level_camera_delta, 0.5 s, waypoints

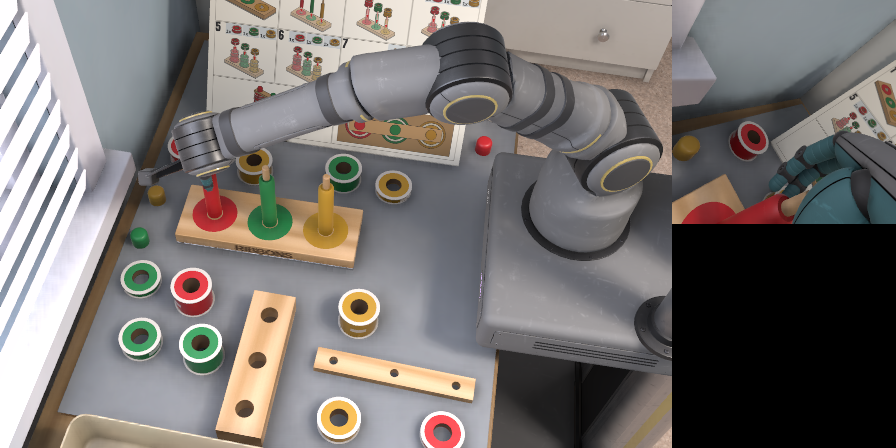R -166 953 735, 0 100 0, -13 0 99, 29, tips 12 18 104, 20 60 105, 5 60 105. Base. Camera 1848, 1 83 56, 100 -2 0

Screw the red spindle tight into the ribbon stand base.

R502501499499384501501t500499500i500500500m500501500 B500500500
